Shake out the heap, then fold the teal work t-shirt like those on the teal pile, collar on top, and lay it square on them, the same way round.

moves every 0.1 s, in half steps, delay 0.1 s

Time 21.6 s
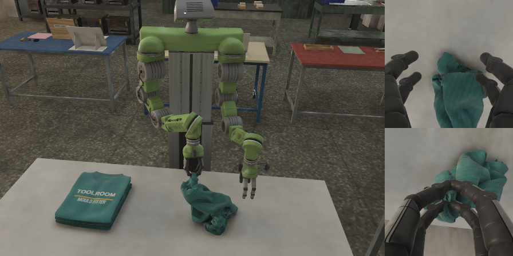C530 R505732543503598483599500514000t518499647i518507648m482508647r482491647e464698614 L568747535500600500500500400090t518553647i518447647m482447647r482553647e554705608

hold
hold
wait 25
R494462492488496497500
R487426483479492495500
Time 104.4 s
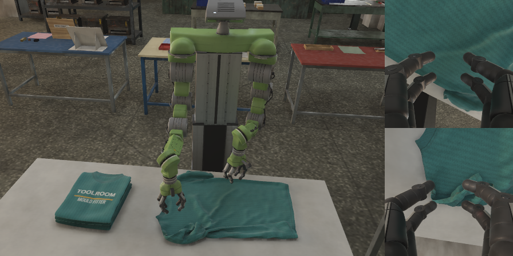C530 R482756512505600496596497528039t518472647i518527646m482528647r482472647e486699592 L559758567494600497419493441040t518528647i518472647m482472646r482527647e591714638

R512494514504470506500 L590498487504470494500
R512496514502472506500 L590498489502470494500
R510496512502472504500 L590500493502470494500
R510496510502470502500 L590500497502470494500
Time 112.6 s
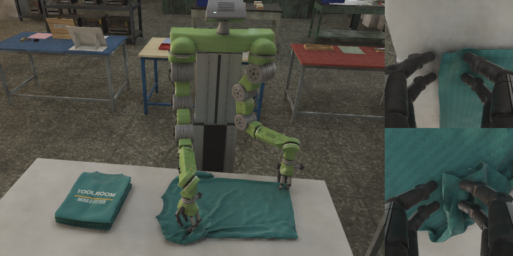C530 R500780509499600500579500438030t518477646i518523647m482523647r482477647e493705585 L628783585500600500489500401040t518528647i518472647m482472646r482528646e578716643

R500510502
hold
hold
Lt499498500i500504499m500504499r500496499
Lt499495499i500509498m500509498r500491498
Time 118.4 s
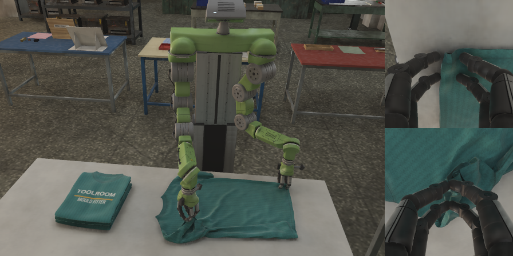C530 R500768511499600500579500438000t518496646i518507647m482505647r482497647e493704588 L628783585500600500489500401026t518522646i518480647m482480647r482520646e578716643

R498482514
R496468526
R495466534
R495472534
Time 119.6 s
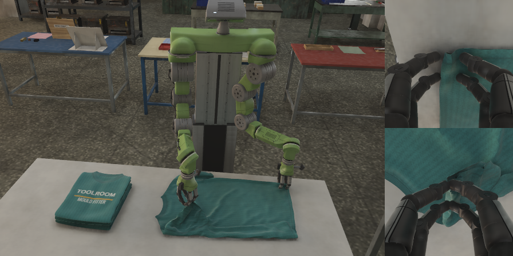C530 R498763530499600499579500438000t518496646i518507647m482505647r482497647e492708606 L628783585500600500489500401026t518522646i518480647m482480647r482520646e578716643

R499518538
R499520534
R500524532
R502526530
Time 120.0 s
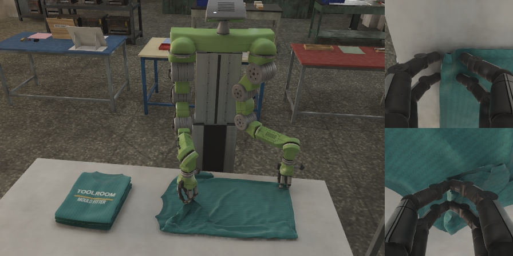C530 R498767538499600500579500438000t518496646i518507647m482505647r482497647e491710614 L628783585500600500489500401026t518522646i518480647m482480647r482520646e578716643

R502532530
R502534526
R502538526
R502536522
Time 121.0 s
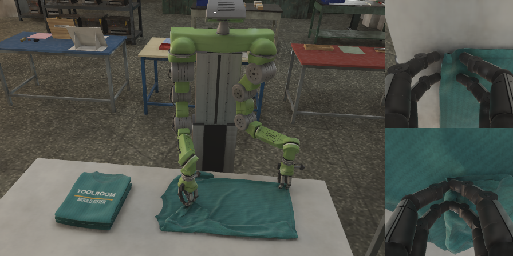C530 R499778545499600500579500438000t518496646i518507647m482505647r482497647e490714622 L628783585500600500489500401026t518522646i518480647m482480647r482520646e578716643

R498500508
R498500516
R500500520
R500500518
R500502518
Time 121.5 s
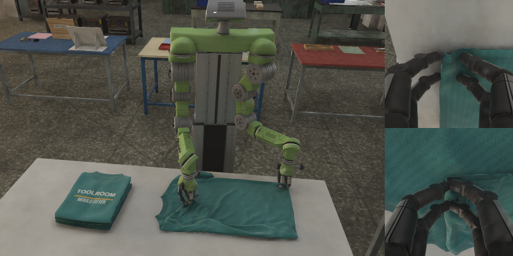C530 R499779548499600500579500438000t518496646i518507647m482505647r482497647e490714625 L628783585500600500489500401026t518522646i518480647m482480647r482520646e578716643

R500504516
R502508514
R502510514
R500508510
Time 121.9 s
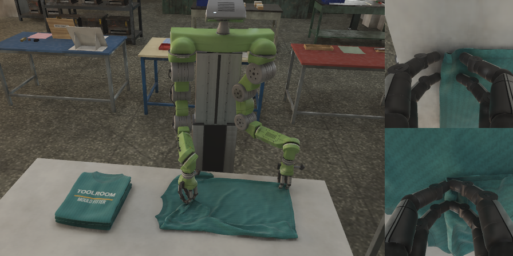C530 R499780551499600500579500438000t518496646i518507647m482505647r482497647e490715628 L628783585500600500489500401026t518522646i518480647m482480647r482520646e578716643

hold
R500500502
hold
Rt501533476i500454462m500456462r500546459
Rt501522484i500465475m500467475r500534473
Rt501499496i500493493m500495493r500504493
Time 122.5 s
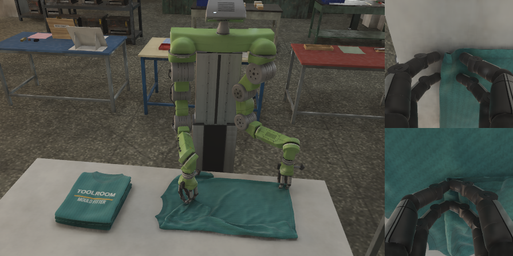C530 R499781552499600500579500438000t518496646i518507647m482505647r482497647e490715629 L628783585500600500489500401026t518522646i518480647m482480647r482520646e578716643

Rt501481500i500516499m500517499r500481499
Rt500478502i500521501m500519501r500478501
Rt500481502i500521502
Rt500493500i500509501
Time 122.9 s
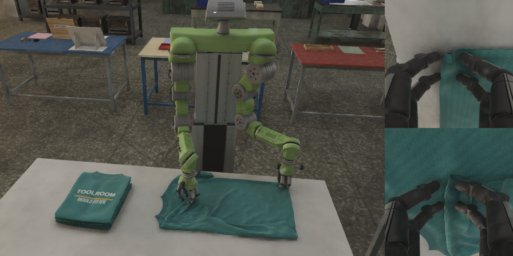C530 R499781552499600500579500438028t518477646i518521646m482520646r482480646e490715629 L628783585500600500489500401026t518522646i518480647m482480647r482520646e578716643

Rt501500500
Rt500502500r500499500
hold
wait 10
R500470504t500498500i500502500m500503500r500497500
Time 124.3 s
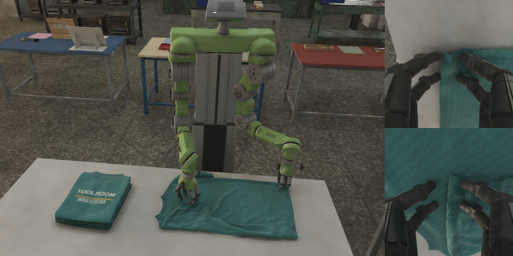C530 R499781552499600500579500438036t518474646i518526646m482525647r482475647e490715629 L628783585500600500489500401026t518522646i518480647m482480647r482520646e578716643

R500442508
R502442512500490500500t500498500r500498500
R500460516500478500500
R498470520500468500500
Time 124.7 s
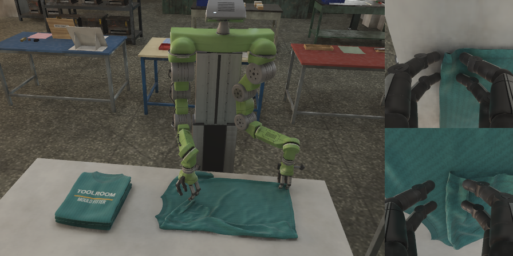C530 R499772553499600499580500440039t518472646i518528646m482527647r482472647e489713630 L628783585500600500489500401026t518522646i518480647m482480647r482520646e578716643

R498474524502464500500e498480520 Le500502500
R496476528502464500500
R496478530502464500500
R495482534500466500500
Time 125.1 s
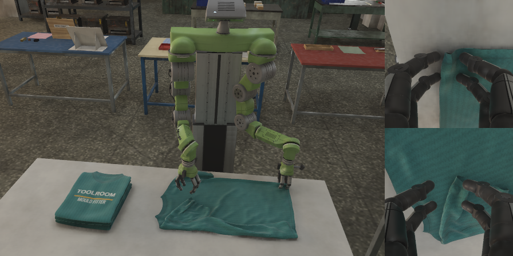C530 R498766558500600499593500462040t518472646i518528646m482528647r482472647e489709634 L628783585500600500489500401026t518522646i518480647m482480647r482520646e578717643

R495484536500466500500
R495488536500464500500
R495492536500464500500
R495494536500464500500
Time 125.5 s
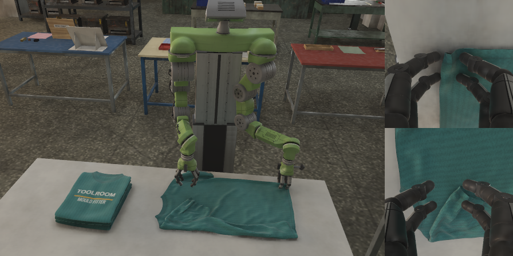C530 R497763565500600499599500487040t518472646i518528646m482528647r482472647e488707642 L628783585500600500489500401026t518522646i518480647m482480647r482520646e578717643

R495496534502464502500
R497500534502464502500
R497500534500466500500e496498532
R497500534500466500500e495506534 Le500504500
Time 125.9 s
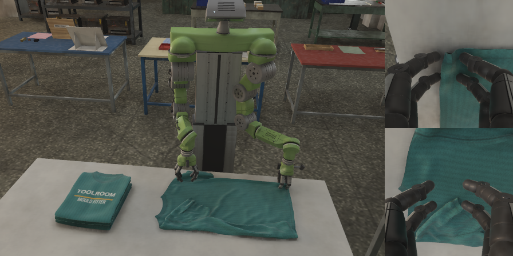C530 R497762572499600500599501514040t518472646i518528646m482528647r482472647e487705649 L628783585500600500489500401026t518522646i518480647m482480647r482520646e578717643

R497500536500464500500e496506532 Le500500500
R497500536502464500500e496502532
R497502536502464500500
R497502536500464500500 L500500500
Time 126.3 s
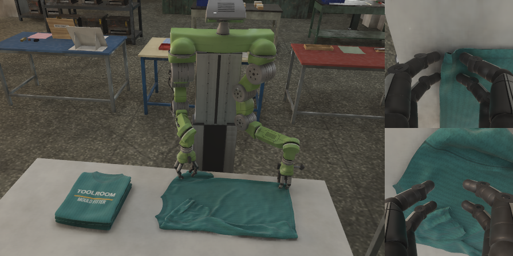C530 R496762580500600499592501539040t518472646i518528646m482528647r482472647e486706656 L628783585500600500489500401026t518522646i518480647m482480647r482520646e578717643

R497502536500466500500
R497502538500466500500
R497504538500464500500
R497504538500464500500
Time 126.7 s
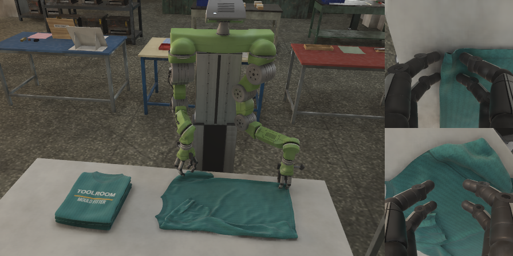C530 R496763587500600499579501562040t518472646i518528646m482528647r482472647e484703664 L628783585500600500489500401026t518522646i518480647m482480647r482520646e578717643

R497504538502464500500
R497506538500464500500
R497506540500466500500
R497508542500466500500
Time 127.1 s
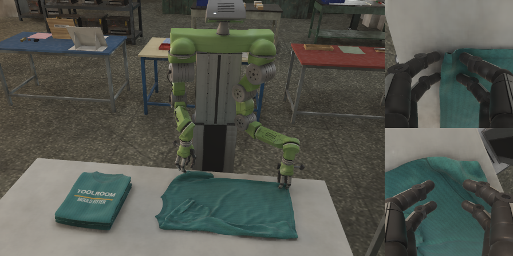C530 R495764595500600499559501580040t518472646i518528646m482528647r482472647e483699672 L628783585500600500489500401026t518522646i518480647m482480647r482520646e578717643

R497508540500464500500
R497508540500464500500
R497508538500468500500
R500506524502480500500
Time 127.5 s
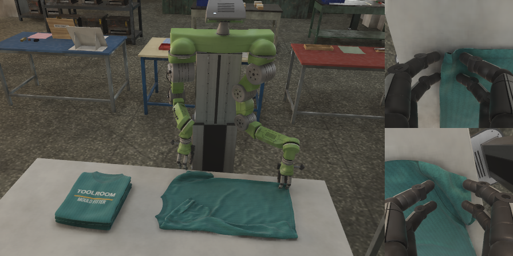C530 R495765604500600499537501593040t518472646i518528646m482528647r482472647e479697680 L628783585500600500489500401026t518522646i518480647m482480647r482520646e578717643

Re490534506
Re496536502
R500500500500500500500
Re496534502
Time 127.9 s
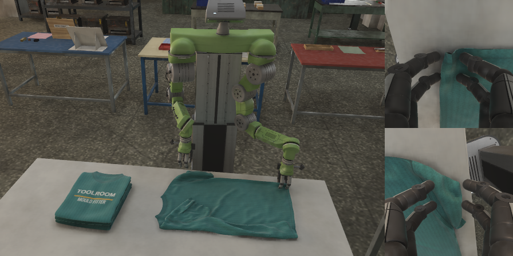C530 R495766607500600500528500596040t518472646i518528646m482528647r482472647e478696682 L628783585500600500489500401026t518522646i518480647m482480647r482520646e578717643

Re496534502
Re496536500
Re496536500
R500502498
Re496536500
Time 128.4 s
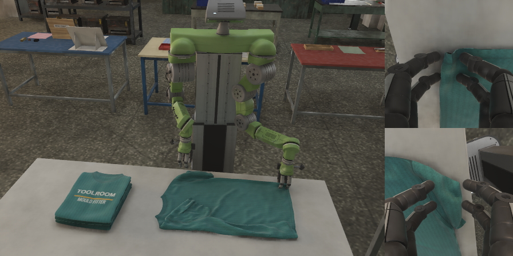C530 R495766607500600500528500596040t518472646i518528646m482528647r482472647e478696682 L628783585500600500489500401026t518522646i518480647m482480647r482520646e578717643

Re496536500
Re496534502
Re496534502
Re496534502
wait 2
R514508502500496500500e464514489 Le500498500
R528516504500492500500e436524477 Le500496500
R532522504500488500500e432526469 Le500496500
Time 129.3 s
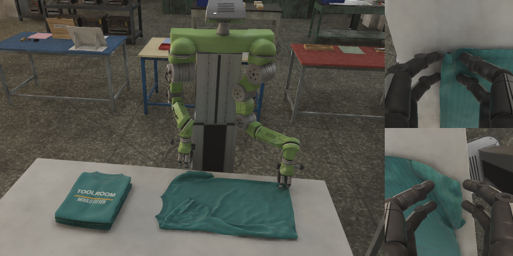C530 R496767607500600500527500596040t518472646i518528646m482528647r482472647e475698681 L628783585500600500489500401026t518522646i518480647m482480647r482520646e578717643

R528522504500488500500
R524524504500488500500
R520526502500490500500
R514528502500492500500
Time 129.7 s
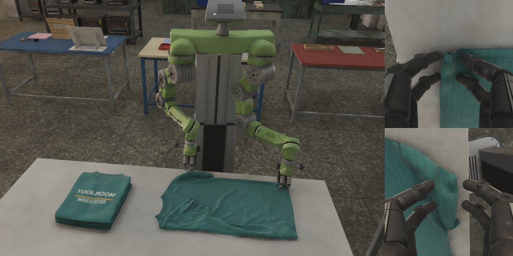C530 R502772608499600499519501598040t518472646i518528646m482528647r482472647e463702674 L628783585500600500489500401026t518522646i518480647m482480647r482520646e578717643

R508528502500492498500
R504530502500492498500
R502532502500494500500
R502524502500496500500
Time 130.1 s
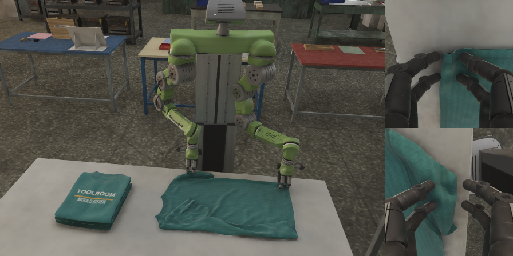C530 R504778609500600499513501599040t518472646i518528646m482528647r482472647e461704672 L628783585500600500489500401026t518522646i518480647m482480647r482520646e578717643

R502514500
R500508498
R500508500
R500506500
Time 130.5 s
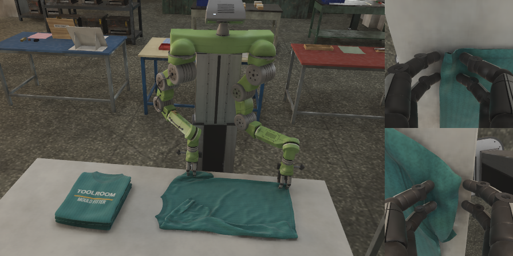C530 R504782609500600499511501599040t518472646i518528646m482528647r482472647e461705671 L628783585500600500489500401026t518522646i518480647m482480647r482520646e578717643

hold
hold
hold
Rt500502500i500498500m500497500r500503500 Lt500497499i500504498m500505498r500496499
Rt500505500i500496500m500495500r500505500 L500502500t500486496i500520492m500520492r500480493
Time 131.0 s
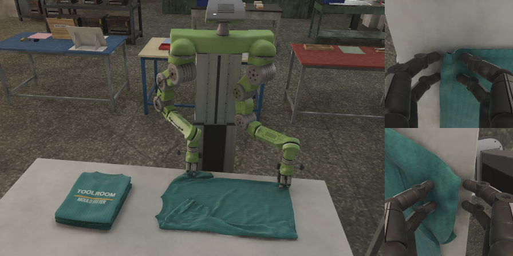C530 R504782609500600499511501599040t518472646i518528646m482528647r482473647e461705671 L628783585500600500489500401026t518522646i518480647m482480647r482520646e578717643

R500502502m500495500 Lt500474488i500536480m500536480r500465481
R500504502t500504500i500496500m500495500r500505500 L500502500t500469482i500541471m500541471r500459471
Rt500504500i500496500m500495500r500505500 L500502500t500474485i500533476m500536474r500464474
R500504500t500504500i500496500m500495500 L500504500i500533477m500536475r500464475
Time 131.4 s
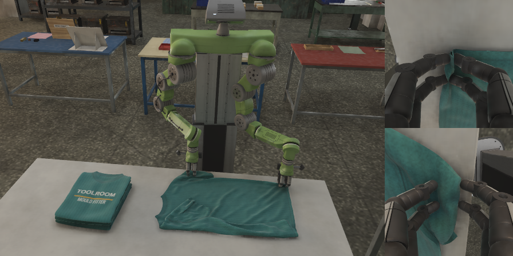C530 R504783609500600499511501599030t518478646i518524646m482522647r482478646e461705671 L628783585500600500489500401000t518510642i518495640m482493641r482508642e578717643

Rt500504500i500496500m500495500r500504500 L500504500
Rt500504500i500496500m500495500r500504500 L500504500i500534476
Rt500504500i500496500m500495500r500504500 Lt500474485m500536474r500463474
Rt500504500i500496500m500495500r500504500 Lt500474484
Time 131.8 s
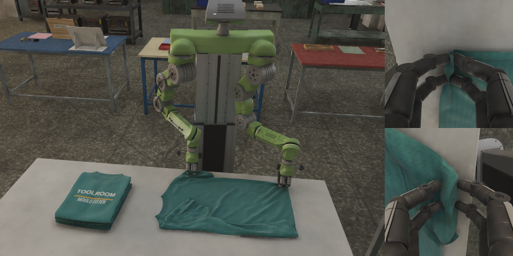C530 R504783608500600499511501599020t518483646i518519646m482516647r482482646e461705671 L628784585500600500489500401000t518510643i518495641m482493642r482508642e578717643

Rt500504500i500496500m500495500 Lm500537474
Rt500504500i500496500m500495500r500503501 Li500535475
R500504502t500504500i500496500m500494500r500503501 Lr500463473
Rt500504500i500496500m500494499r500504500 Lm500537473r500462473
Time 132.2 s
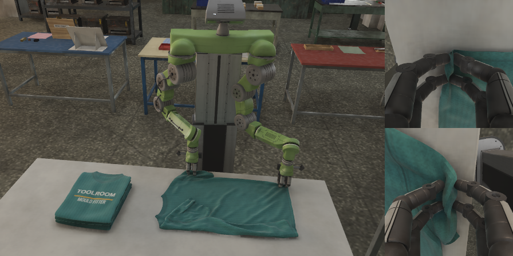C530 R504783608500600499511501599011t518487646i518515646m482511647r482485646e461705671 L628784585500600500489500401000t518509643i518495641m482493642r482508642e578717643

Rt500505500i500496500m500494499r500504500
Rt500505500i500496500m500494500r500504500
Rt500505500i500495500r500504500 Lt500473484
R500502502t500505500i500495500m500494499r500499500 L500502500
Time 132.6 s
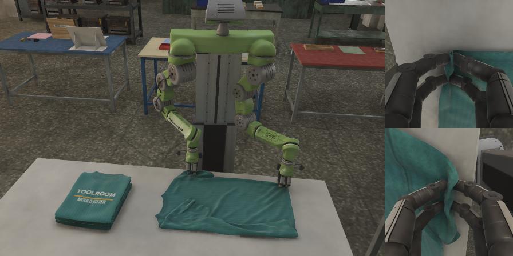C530 R504783608500600499511501599003t518492647i518511647m482507648r482487646e461705671 L628784585500600500489500401000t518510643i518495641m482493642r482508643e578717643

Rt500506500i500494500m500493499 Li500535474
Rt500501499i500492499 Lm500538472r500462472
Rt500509496i500487495m500489495r500509497 Lt500473483i500536474
Rt500523487i500468482m500471481r500530486
Rt500535477i500455465m500458464r500544470
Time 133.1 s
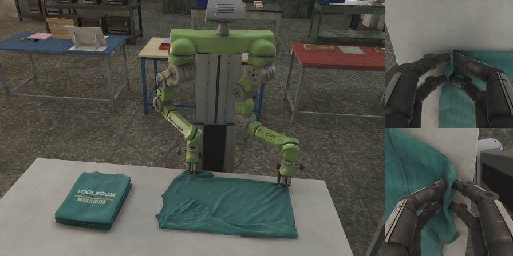C530 R504783609500600499511501599001t518492648i518510648m482503648r482485647e461705671 L628784585500600500489500401000t518509643i518495642m482493642r482508643e578717643

Rt500538472i500451458m500454457r500548464 L500502500
Ri500452459
Rm500454458
hold
Rr500547465
Ri500452460
hold
hold
hold
hold
R500504500
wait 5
R498502500
hold
R500504500
hold
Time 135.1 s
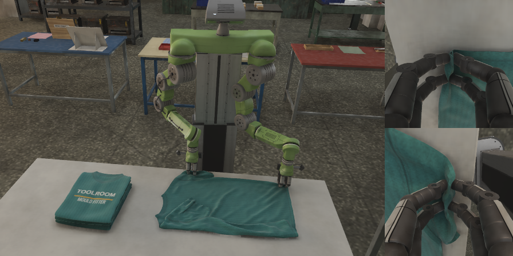C530 R504783609500600499511501599000t518493647i518509647m482503647r482487646e461705671 L628784585500600500489500401000t518509643i518495642m482493642r482508643e578717643

hold
R500484498502500500500 L500488500
R498466496e510502506 L500474498
R498458492502500500500e514506506 L502470496i500536473
R498458490e516510506 L500472494e502498498
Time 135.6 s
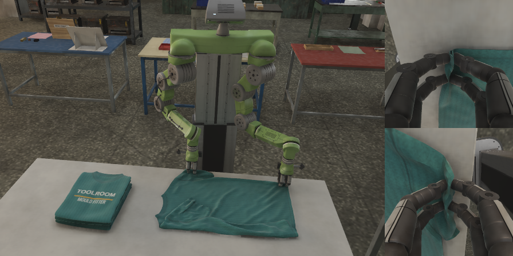C530 R504779608500600500511500599000t518493647i518509647m482503647r482487646e462705672 L628781585500600500489500401000t518510643i518495642m482493642r482508643e578716643

R498460484 L500474490e506492496
R498462482 L500476488
R498464478 L500478486
R496466474 L498480484
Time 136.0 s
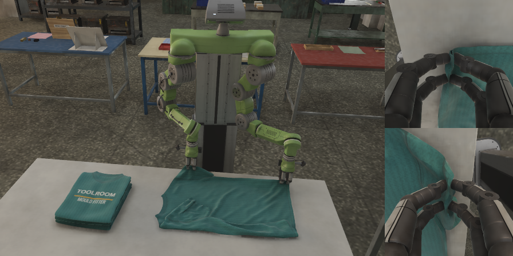C530 R503771605500600500511500599000t518493647i518509647m482503647r482487646e466705672 L628775583500600500489500401000t518510643i518495642m482493642r482508643e579715642

R496466470500500500500 L500478482
R496468468 L500480480
R495470464 L498482478
R495472462 L498482476
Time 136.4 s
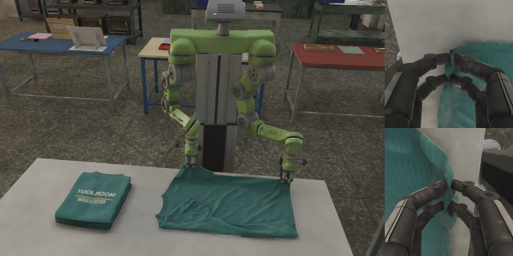C530 R503764599500600500511500599000t518493647i518509647m482503647r482487646e473707670 L628771579500600500489500401000t518510643i518495642m482493642r482508643e582715640

R495474460 L498484476
R495476458 L498484474
R495480456 L498486472
R495482454 L498488472
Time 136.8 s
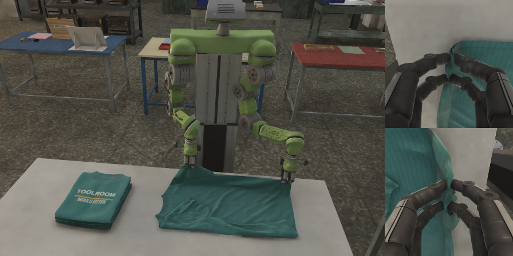C530 R501758591500600500511500599000t518493647i518509647m482503647r482487646e479709663 L627768574500600500489500401000t518510643i518495642m482493642r482508643e585715637

R493486452 L496490472
R493488452 L496492472
R493490452 L498494470
R495494452 L498494470
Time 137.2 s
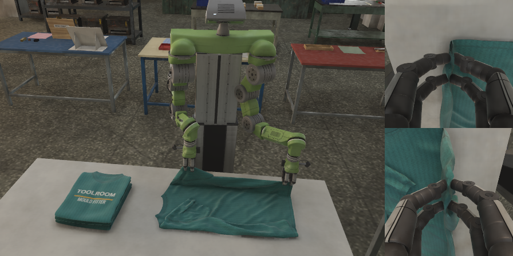C530 R500755581500600501511499599000t518493647i518509647m482503647r482487646e484710654 L627766568500600500489500401000t518510643i518495642m482493642r482508643e587714633

R495496450 L496496470
R495498450 L496498470
R493502452 L496502472
R493506454 L496502472
